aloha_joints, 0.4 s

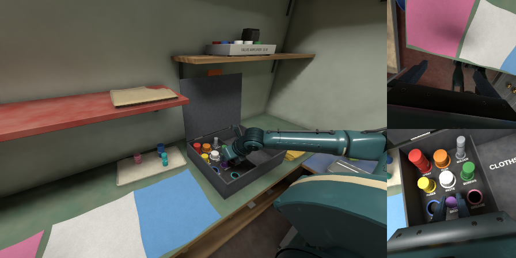R joints 73 94 -89 122 57 -49 -133, 429 -429 73, 57 -6 -82, -11 -99 0, 23. L joints 110 70 -91 129 -73 100 -120, 330 269 210, 0 0 -100, 0 -100 0, 110. Torso joints 367. Base. Head -33 30. Camera 105 -49 498, 73 -47 -50, -55 -84 0
[1.922, 1.229, -1.586, 2.250, -1.279, 1.740, -2.096, 1.00, 1.266, 1.642, -1.547, 2.132, 0.991, -0.859, -2.315, 0.21, 0.367, 0.000, 0.000, 0.000, -0.577, 0.524]

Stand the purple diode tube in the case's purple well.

[1.922, 1.230, -1.586, 2.250, -1.279, 1.740, -2.096, 1.00, 1.247, 1.633, -1.562, 2.122, 0.959, -0.834, -2.293, 0.16, 0.367, 0.000, 0.000, 0.000, -0.577, 0.526]
